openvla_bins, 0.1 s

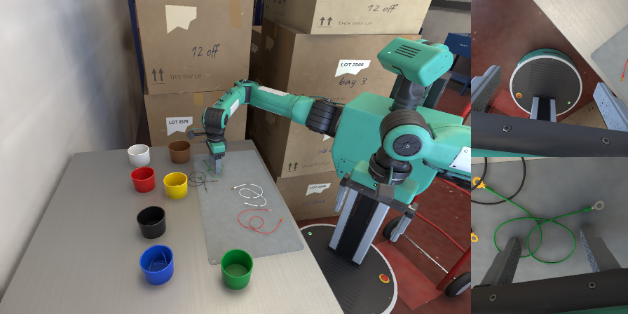R -83 33 1068, -5 83 56, -32 -54 78, 70. L 280 134 571, -4 83 56, -75 -39 53, 110. Camera 641, 4 -83 -56

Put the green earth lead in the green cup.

128 128 128 128 128 128 69 127 128 128 128 128 128 255
